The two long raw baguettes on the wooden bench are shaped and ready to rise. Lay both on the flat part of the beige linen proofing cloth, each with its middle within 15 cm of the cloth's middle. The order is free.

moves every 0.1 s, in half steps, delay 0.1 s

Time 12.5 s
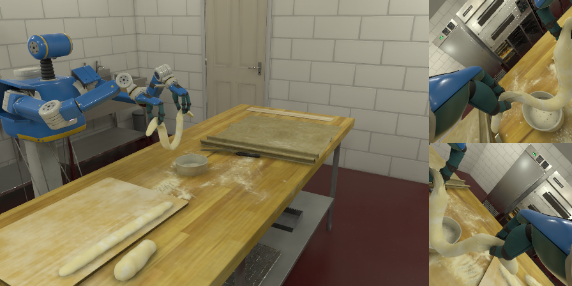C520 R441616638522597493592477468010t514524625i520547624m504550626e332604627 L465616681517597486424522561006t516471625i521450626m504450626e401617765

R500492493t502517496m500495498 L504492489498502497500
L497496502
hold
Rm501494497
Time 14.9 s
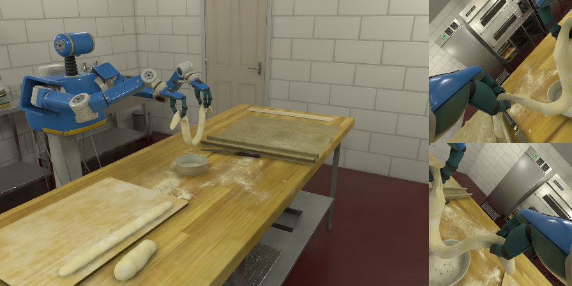C520 R466615663523597491591476466007t515527625i521549625m504549626e356603657 L491615706519597484426524563005t516470625i521450625m504451626e425615790

B509568500
B510571500
B510573500
B510574500
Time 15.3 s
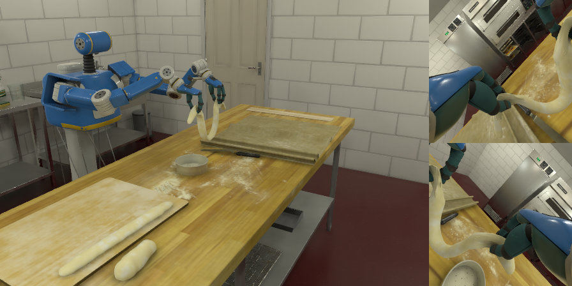C520 R484616686523597491591476466007t515527625i521549625m504549626e373603679 L509616729519597484426524563005t516470624i521450625m504451626e442615813

B510575500
B510577500
B510578500
B510578500
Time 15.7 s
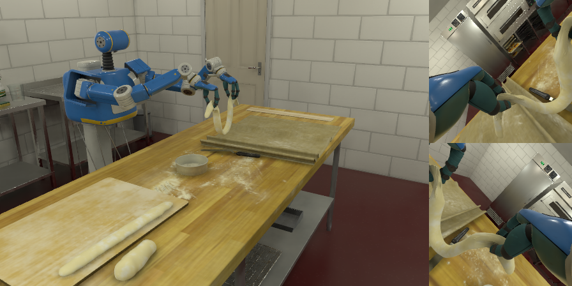C520 R503616710523597491591476466007t515527625i521549625m504549626e393603704 L528616753518597484426524563005t516470624i521450625m504451626e461615837

B510577500
B510575500
B510574500
B510572500
